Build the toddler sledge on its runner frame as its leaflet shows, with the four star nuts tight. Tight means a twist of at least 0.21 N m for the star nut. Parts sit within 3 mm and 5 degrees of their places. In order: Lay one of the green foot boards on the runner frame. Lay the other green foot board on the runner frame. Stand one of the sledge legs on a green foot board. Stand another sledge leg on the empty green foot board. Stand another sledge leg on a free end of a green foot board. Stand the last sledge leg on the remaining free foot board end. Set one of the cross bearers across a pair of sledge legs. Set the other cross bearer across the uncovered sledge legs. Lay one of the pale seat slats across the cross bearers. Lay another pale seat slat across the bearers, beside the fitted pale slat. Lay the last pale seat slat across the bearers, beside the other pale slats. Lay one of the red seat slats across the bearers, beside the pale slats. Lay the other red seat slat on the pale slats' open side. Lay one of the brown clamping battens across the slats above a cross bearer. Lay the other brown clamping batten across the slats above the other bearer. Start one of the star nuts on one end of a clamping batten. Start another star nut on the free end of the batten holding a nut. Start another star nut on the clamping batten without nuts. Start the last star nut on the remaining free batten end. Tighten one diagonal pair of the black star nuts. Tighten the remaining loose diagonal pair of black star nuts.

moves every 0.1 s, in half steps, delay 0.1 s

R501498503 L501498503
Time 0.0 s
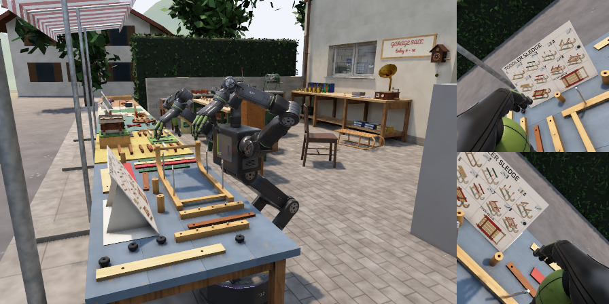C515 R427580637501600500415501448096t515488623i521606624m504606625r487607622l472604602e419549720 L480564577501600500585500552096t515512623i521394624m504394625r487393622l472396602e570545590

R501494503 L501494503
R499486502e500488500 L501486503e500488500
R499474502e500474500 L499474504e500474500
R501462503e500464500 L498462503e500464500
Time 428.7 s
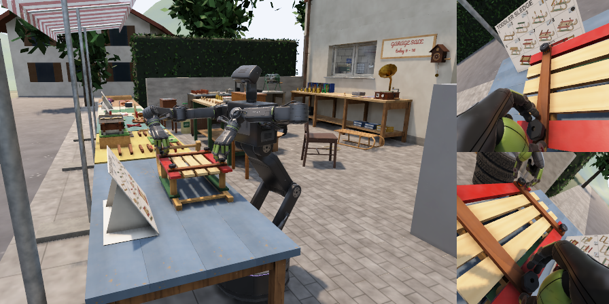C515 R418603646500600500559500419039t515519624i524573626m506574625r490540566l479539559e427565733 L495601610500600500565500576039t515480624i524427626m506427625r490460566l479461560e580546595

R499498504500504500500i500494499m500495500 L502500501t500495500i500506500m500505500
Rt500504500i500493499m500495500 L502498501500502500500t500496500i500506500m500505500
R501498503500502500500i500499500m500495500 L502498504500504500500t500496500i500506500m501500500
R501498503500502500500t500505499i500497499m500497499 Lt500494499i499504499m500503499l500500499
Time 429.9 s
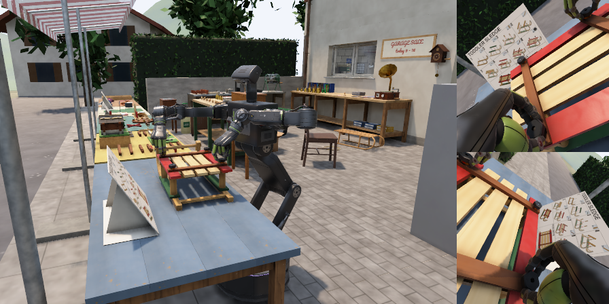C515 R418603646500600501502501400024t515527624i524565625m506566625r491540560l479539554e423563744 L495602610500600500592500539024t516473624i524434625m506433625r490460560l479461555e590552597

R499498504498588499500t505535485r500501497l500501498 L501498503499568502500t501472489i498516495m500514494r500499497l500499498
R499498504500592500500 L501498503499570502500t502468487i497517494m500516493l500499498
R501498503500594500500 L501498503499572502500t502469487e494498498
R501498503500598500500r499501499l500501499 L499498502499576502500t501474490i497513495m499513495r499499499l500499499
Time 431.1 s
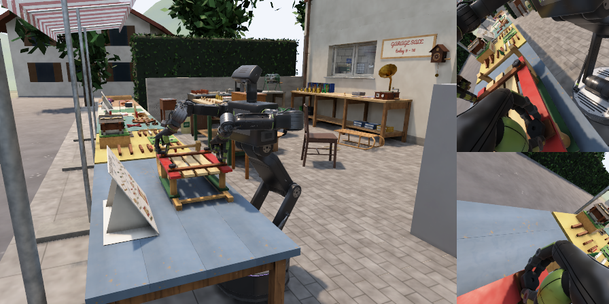C515 R417604646500600500417500556024t515527624i525565625m505566625r490542556l478541551e439553711 L495602610500600500529500404024t516472624i525435625m505433625r490457556l478459551e575553593

R501498506500524500500 L497496505498520499500
hold
hold
R501498506500496500500t504529490i496484495m500485494 L499496504t500472490i496515495m500513495
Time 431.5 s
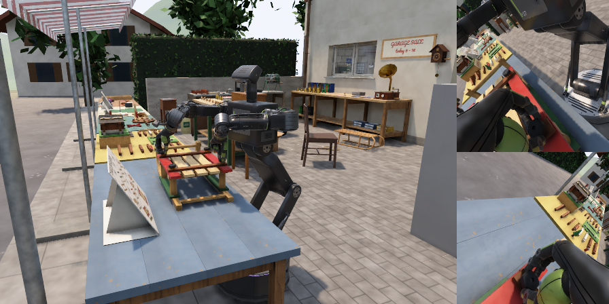C515 R417604646500600500429500571024t515527624i525565625m505566625r490542556l478541551e445554704 L495602610500600501514501401024t517472624i525435625m505433625r490457556l478459551e569553593

Rt501511497i498494498m500494498 L499496504497498501500t500489497i498506498m500505498
R501498506498496499500t500499500i500501500m500501500 Lt500501500i500499500m500499500
R502498504498496499500t499497500i501503500m500503500 L499496504498498499500t500503500i501497500m500497500
R502498504500494500500t499496500i501505500m500505500 L499496504498496499500t500504500i501495500m500495500e497496501
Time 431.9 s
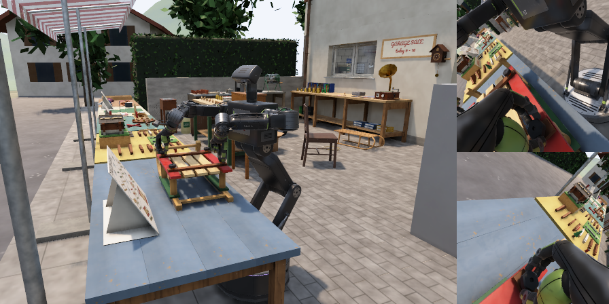C515 R418604646500600500428500570028t516525624i525567625m505567625r490542556l478541551e445554705 L495602610500600500515500401027t517475624i525433625m505432625r490457556l478459551e569553593

R502498504500490500500t499493500i500508500m500508500r500498503l500498502 L501498503500492500500t499507500i500492500m500492500r500501502l501502502e502492501
R501498503500472500500t500495500i499506500m501505500r500498506l500498505e487482520 L502498504500476500500t498506500i499494500m501496500r500502506l500502505
R501498503500448500500t500498500i499503500r500498506l501498505e473470537 L502498504498454499500t499503500i498497500r500501504l500501504
R499498504500424500500i499500500r500500503l500500503 L503498502499430497500t499500500i499500500r500501503l500501503
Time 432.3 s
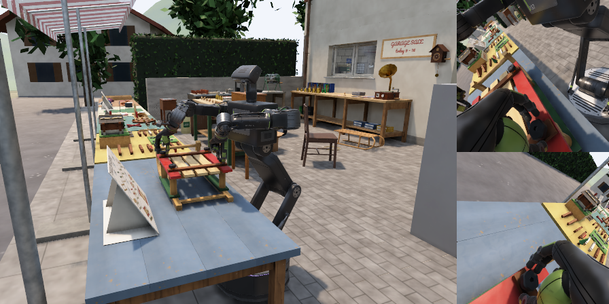C515 R417604646500600500419500558041t515519624i525574625m506574625r490540560l478539554e443552707 L495602610500600500529500404041t516482624i525426625m506426625r490459560l478461554e571552593

R499498504500408500500t500501500r500500502l500500502e453478572 L502496504500414500500r500502504l500500502
R502498504500400500500r500500502l500500502 L501496506500408500500t500499500
R502496504500400500500r500500502 L501498506500410500500r500501503l501500502
R501498503500404500500r500500502l501500502 L501498503502412501500r500500502
